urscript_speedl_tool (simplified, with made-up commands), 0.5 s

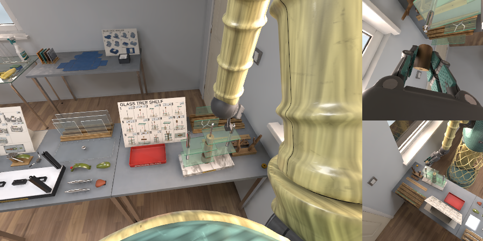R 242 495 557, 44 65 62, -83 3 56, 32. Base. Head -23 45. Camera 894, 0 70 71, 100 0 0

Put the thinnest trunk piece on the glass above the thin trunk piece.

speedl(in_tool([0.052, 0.115, -0.104, -0.07, 0.13, 0.00]), a=5)
rq_move(203)
set_base([0.000, 0.000, 0.000])
set_head([0.00, 0.00])
